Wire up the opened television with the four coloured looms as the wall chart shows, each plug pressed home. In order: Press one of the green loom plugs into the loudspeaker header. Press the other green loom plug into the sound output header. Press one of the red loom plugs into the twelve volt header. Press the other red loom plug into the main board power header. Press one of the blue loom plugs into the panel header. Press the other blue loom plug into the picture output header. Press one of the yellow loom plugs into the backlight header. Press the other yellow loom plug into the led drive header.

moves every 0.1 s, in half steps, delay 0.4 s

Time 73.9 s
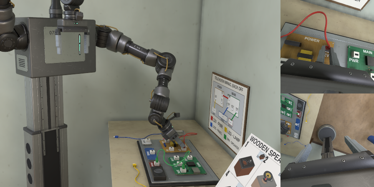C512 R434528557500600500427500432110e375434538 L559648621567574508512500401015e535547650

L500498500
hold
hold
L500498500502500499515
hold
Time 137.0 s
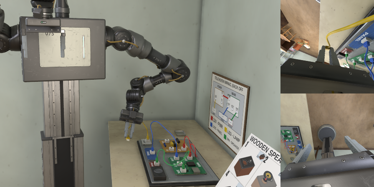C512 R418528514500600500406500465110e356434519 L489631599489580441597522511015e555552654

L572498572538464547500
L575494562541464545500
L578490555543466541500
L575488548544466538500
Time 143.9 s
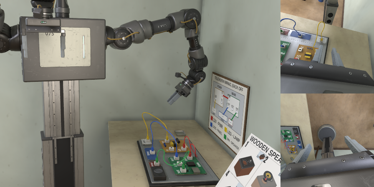C512 R418528514500600500406500465110e356434519 L541600661432572492489500599030e561488650

hold
hold
hold
hold
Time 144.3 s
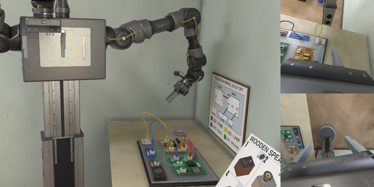C512 R418528514500600500406500465110e356434519 L540600663431572492489500599030e561487651

hold
hold
hold
hold
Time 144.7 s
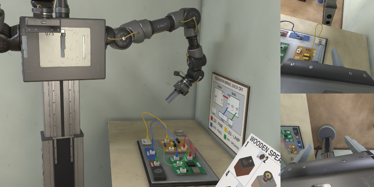C512 R418528514500600500406500465110e356434519 L540600663431572492489500599030e561487651

hold
hold
hold
hold
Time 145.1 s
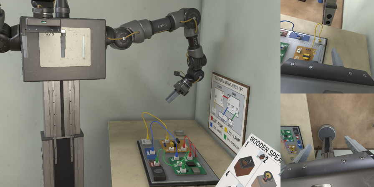C512 R418528514500600500406500465110e356434519 L540600663431572492489500599030e561487651

hold
hold
hold
hold
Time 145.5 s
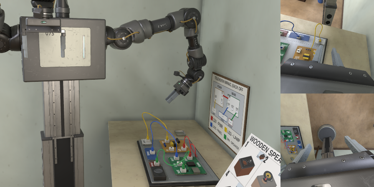C512 R418528514500600500406500465110e356434519 L540600663431572492489500599030e561487651

done
